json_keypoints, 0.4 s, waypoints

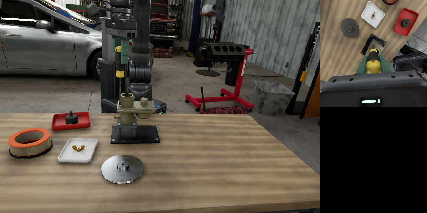R 318 -366 297, 0 0 -100, -99 14 0, 31. Base. Camera 862 -847 439, -56 73 -39, 77 63 7
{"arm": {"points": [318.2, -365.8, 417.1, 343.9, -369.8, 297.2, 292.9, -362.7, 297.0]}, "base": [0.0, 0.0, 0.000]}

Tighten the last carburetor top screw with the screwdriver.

{"arm": {"points": [320.4, -367.3, 414.6, 324.5, -377.0, 294.7, 315.3, -358.9, 294.6]}, "base": [0.1, 0.1, 0.000]}
